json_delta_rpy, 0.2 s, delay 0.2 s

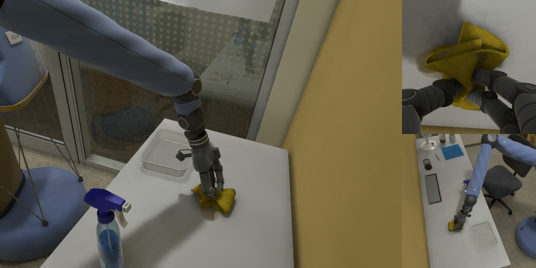R 839 -550 46, 38 -17 -91, 41 91 0, 5, tips 0 -18 175, 15 12 176, -15 7 178. Camera 618 -1084 627, 22 80 -55, 98 -18 13

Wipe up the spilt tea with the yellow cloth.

{"arm": {"position": {"x": -7.0, "y": -13.8, "z": 1.6}, "grip": 0.00}}
